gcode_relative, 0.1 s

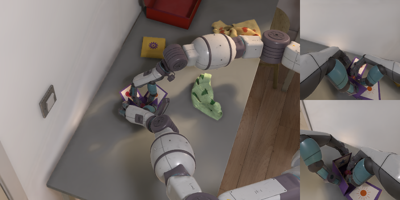R 844 294 33, -22 30 -93, 84 55 -2, 15, tips 22 37 153, 30 73 155, 6 71 155. L 823 328 67, 43 -63 -65, -79 -61 6, 88, tips 22 -4 153, 30 -112 155, 6 -112 155. Camera 89 1111 1631, 38 -43 -82, -73 -68 2

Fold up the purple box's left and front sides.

T1 G91 G1 X-3.4 Y-1.1 Z-0.9 A0.2 B0.4 C-1.1 S0.2
T2 G91 G1 X-3.8 Y-0.7 Z-1.9 A0.1 B0.1 C-1.3 S87.4
T2 M100 (thumb) 0.1 -1.0 -0.1
